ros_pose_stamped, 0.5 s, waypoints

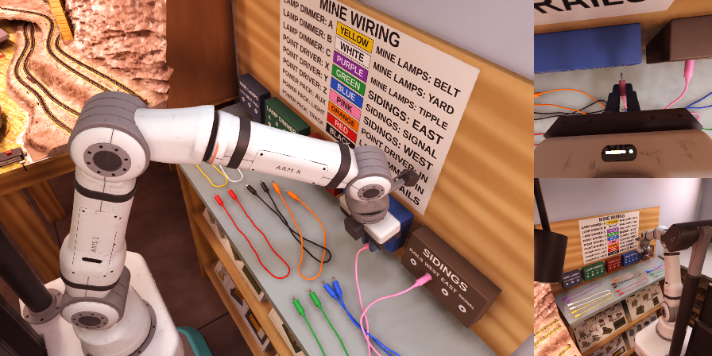R 564 -220 89, 25 1 -97, 0 -100 -1, 11. Camera 150 -527 727, 36 62 -69, 86 -52 -2
pose: {position: {x: 0.5642, y: -0.2197, z: 0.0888}, orientation: {x: -0.992, y: 0.000, z: -0.128, w: 0.003}}
gripper: {position: 0.0107}

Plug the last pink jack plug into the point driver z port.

pose: {position: {x: 0.5826, y: -0.2197, z: 0.0890}, orientation: {x: -0.992, y: 0.000, z: -0.128, w: 0.003}}
gripper: {position: 0.0000}
